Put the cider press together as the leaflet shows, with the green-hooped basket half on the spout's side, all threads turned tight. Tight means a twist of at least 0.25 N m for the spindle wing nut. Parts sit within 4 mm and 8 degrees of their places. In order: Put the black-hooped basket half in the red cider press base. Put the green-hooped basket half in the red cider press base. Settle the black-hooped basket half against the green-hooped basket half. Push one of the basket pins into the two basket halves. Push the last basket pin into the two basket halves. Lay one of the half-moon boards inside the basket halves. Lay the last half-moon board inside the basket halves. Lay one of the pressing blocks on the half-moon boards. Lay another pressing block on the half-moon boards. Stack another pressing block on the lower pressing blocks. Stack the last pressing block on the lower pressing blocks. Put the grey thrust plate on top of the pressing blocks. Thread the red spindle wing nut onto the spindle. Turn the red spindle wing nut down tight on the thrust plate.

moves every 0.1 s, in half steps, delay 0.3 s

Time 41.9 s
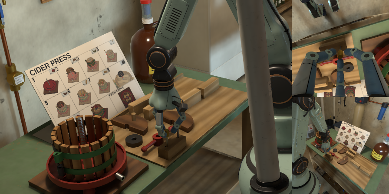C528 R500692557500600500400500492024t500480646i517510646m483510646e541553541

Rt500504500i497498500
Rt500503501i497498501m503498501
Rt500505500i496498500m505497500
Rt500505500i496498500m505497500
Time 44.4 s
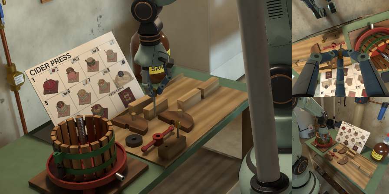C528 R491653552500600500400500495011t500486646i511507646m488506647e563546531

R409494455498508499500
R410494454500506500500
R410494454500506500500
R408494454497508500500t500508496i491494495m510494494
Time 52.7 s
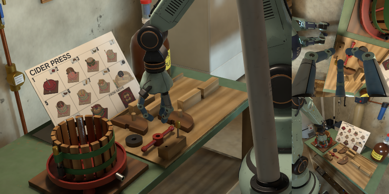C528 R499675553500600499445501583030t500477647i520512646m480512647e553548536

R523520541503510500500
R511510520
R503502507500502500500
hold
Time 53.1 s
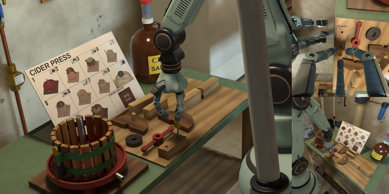C528 R508683567500600499458501591030t500477647i520512646m480512647e551550541

hold
R504518498
R507536497t500501500i499499500m501499500
R506540499t500504499i496497499m505497498
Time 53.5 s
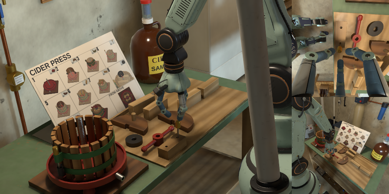C528 R509683568500600499460500591030t500477647i520512646m480512647e551550541

R502534501t500503500i497498500m503498500
R500520500t500504499i496497499m505497498
Rt500499500i501500500m499500500
Rt500500501i500500501m499500500
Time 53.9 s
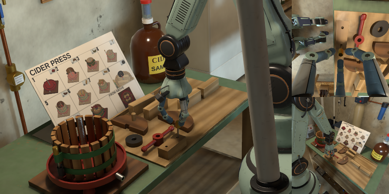C528 R510689568500600499460501591028t500478647i519511646m481511647e546552544

R500500500t500504501i497499501m502499501
hold
Rt500506500i495497500
Rt500506500i495497500m504498500
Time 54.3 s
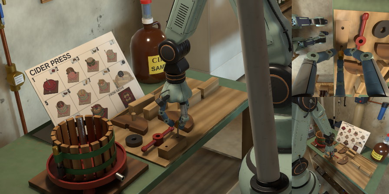C528 R510692568500600499460500591023t500480646i517509646m483509646e544553545

Rt500506500i495497500m504497500
Rt500502499i498499499m501499499
Rt500504497i494496496m506497497
Rt500508495i489493493m510494494
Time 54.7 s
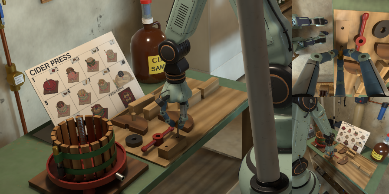C528 R510692568500600499460500591014t500486647i513508647m486508647e544553545

Rt500511494i487492492m513493492
hold
Rm512493493
hold
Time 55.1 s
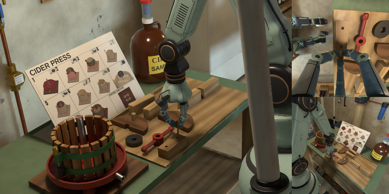C528 R510692568500600499460500591012t500487647i512507647m487507646e544553545

hold
R500480500
R500462500
R500450497t500508496i489494494m510494495
R494446498t500506497i491496495m508496496
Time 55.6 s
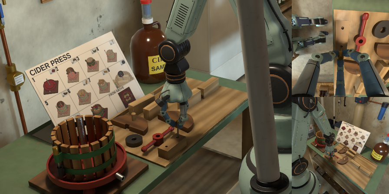C528 R510692568500600499460501591011t500488646i512507646m487507646e544553545

R475444497
R456450493501500498500
R435450488
R420450485500502497500
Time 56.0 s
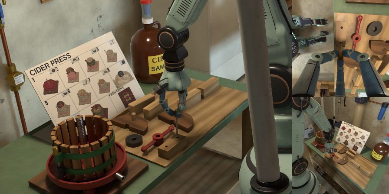C528 R508679568500600500460500592011t500488646i512507646m487507646e553549539

R416452484
R414454486t500508496i489494494m510494494
R413452485500500500500t500507497i490495495m509495495
R416454484500502500500t500508496i489494494m510494494
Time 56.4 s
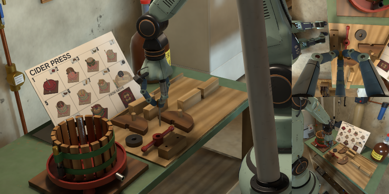C528 R494669565502600501461500592011t500488646i512507646m487508646e552549537

R416454484500502500500t500509496i488494493m511494494
R414456486i487493493m512493494
R417462485501500498500
R423470487
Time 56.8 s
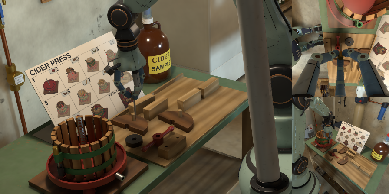C528 R475659562502600501461500592011t500488646i512507646m487507646e545551538

R441490490500502500500t500508496i488494494m511494494
R461504492t500509495i487493493m512493493
R482506497t500508496i489495494m510494494
Rt500506497i491496495m508495496
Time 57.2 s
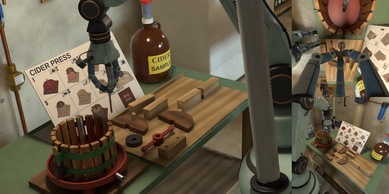C528 R458651559503600502462500592011t500488646i511507646m487507646e535556539

hold
hold
R500504500
R501508498
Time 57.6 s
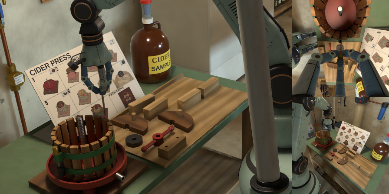C528 R455652559503600502463500593011t500488646i511507646m487507646e531558539

R502510497
R504510498
R504510498
R502510497499500502500
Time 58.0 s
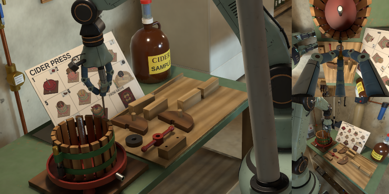C528 R455654558503600502463500593011t500488646i511507646m487507646e531558539

R501510498
R500510500
R500512500
R500512500m509496495
